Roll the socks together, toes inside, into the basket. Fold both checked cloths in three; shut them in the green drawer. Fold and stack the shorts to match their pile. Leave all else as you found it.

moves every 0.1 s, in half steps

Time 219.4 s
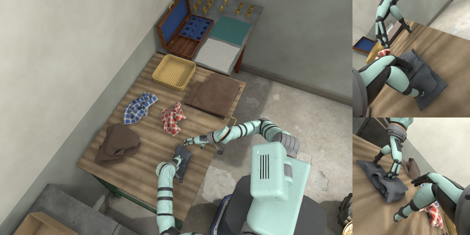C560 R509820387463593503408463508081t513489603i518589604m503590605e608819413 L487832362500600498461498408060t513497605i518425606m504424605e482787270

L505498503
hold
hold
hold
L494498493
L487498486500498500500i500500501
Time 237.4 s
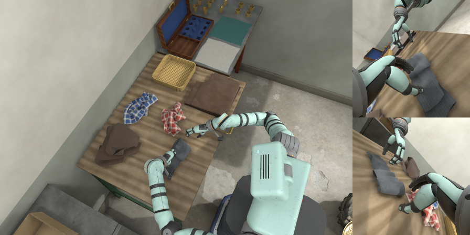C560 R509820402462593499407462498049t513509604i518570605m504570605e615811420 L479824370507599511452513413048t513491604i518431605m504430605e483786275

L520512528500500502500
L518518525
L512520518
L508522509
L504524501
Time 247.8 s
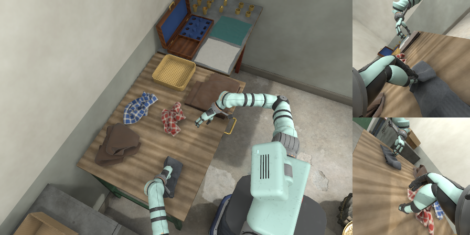C560 R523813416476596490411474462049t513509604i517570605m504570605e625788430 L477826352509597524464526410000t511466605i518459605m503460606e482791251

L502496498
hold
hold
L502490502496502501500
L504484507493504504500
L503478514491504504500
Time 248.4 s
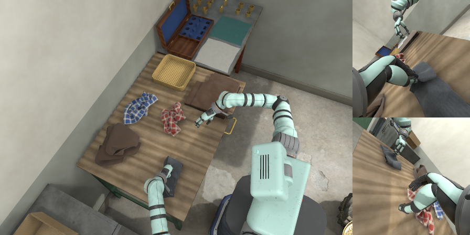C560 R523813416476596490411474462049t513509604i517570605m504570605e625788430 L478824353508597521463523410000t511466605i518459605m503460606e481789254

L504472518489504504500
L506470521487506507500
L506470521487508507500
L509470523487508507500
L509474523485506507500
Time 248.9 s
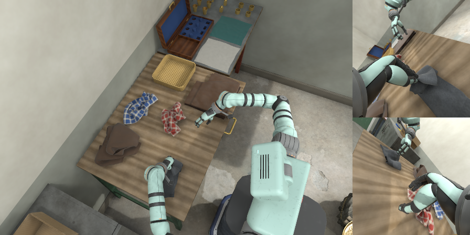C560 R523813416476596490411474462049t513509604i517570605m504570605e625788430 L479817359504600509456509411000t511466605i518459605m503460606e479780264

L511478522485506507500
L513482524488506509500t506467481
L513488524488506509500
L515492521489508506500
L517494523491508506500
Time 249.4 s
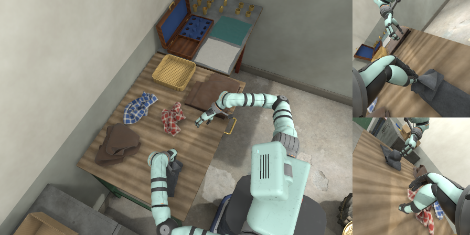C560 R523813416476596490411474462049t513509604i517570605m504570605e625788430 L482814366498600495450495413000t511464604i518460605m502459607e480773277

L517494523493506506500
L517496523493506506500
L519496525493508506500
L520494526493508506500
L521496524493508506500
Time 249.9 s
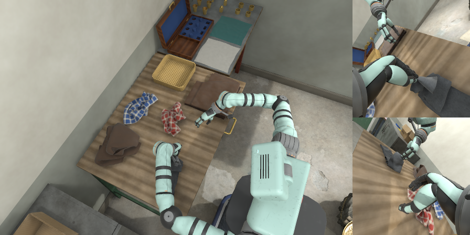C560 R523813416476596490411474462049t513509604i517570605m504570605e625788430 L486813373492599488445486418000t511464604i518460605m502459607e484769289

L521496524495506505500
L521496522495506505500
L518496517495506503500
L513496512
L507496503500502502500
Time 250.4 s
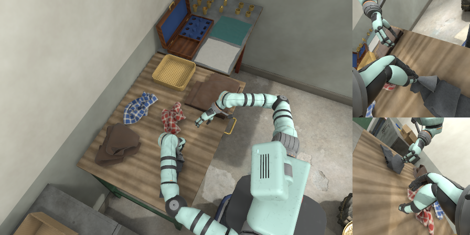C560 R523813416476596490411474462049t513509604i517570605m504570605e625788430 L490813379488598483441480422000t510464604i518461605m502459607e489767298

Lm503515491
hold
L502496498
hold
L501500496502498500500
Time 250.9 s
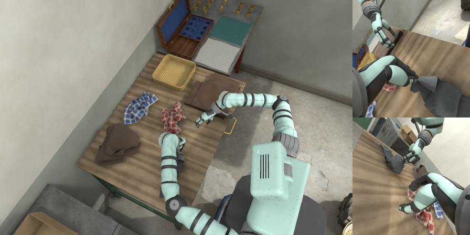C560 R523813416476596490411474462049t513509604i517570605m504570605e625788430 L491813379488598484441479422000t510464604i518462604m502459607e489767298

L498502492504496497500
L496504489507496494500
L495508487511494494500
L495512485511492492500
L495514485512492491500
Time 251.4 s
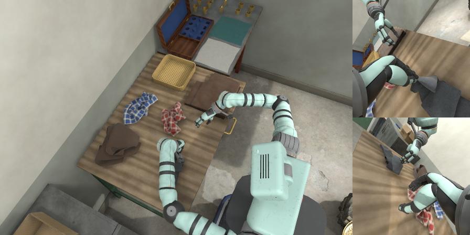C560 R523813416476596490411474462049t513509604i517570605m504570605e625788430 L490816377493599490444488418000t510464604i518462604m502459607e486772292

L495512487512494491500
L495510487511494492500
L495508487509494494500
L498506490507496496500
L499502494504498497500
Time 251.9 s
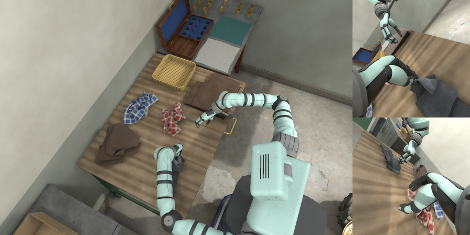C560 R523813416476596490411474462049t513509604i517570605m504570605e625788430 L488819375499600499448499414000t510464604i518462604m502459607e484777284

hold
hold
L501496496502500500500
L501496494502498500500t506476488i498513493m502508494
L498496490502498500500t504499498i500493501m501490500
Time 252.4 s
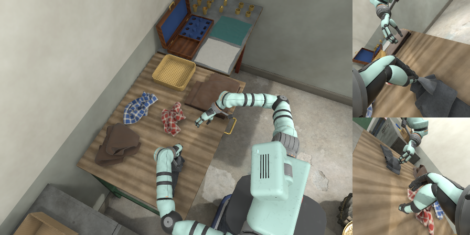C560 R523813416476596490411474462049t513509604i517570605m504570605e625788430 L488820375500600500449501414000t510464604i518462604m502458607e484778283

L498494490502498500500t503520501i500478502m500480499
L498494490504496497500t503525501i500477501m501479498
L498494490t503524500i499480499
L498494492502498500500t501511499i500489499
L499496494t500503500i500495500
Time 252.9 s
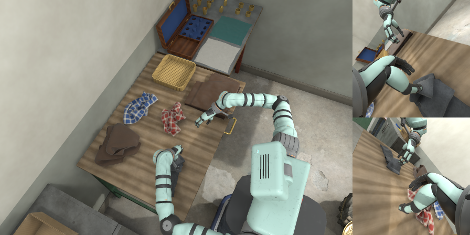C560 R523813416476596490411474462049t513509604i517570605m504570605e625788430 L487819373502600503451503413040t513488604i517436605m504435605e483779280

hold
L501496496
Lt500499500
hold
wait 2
L498494490502498500500
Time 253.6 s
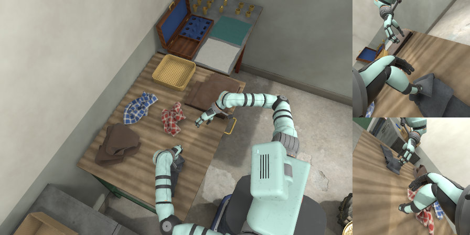C560 R523813416476596490411474462049t513509604i517570605m504570605e625788430 L487819372502600503451503413040t513487604i518434606m504434605e482779280

L494490479502494500500e492492479
L489486470502492498500
L486484462502490498500
L485484458504490499500
L484484454504490499500
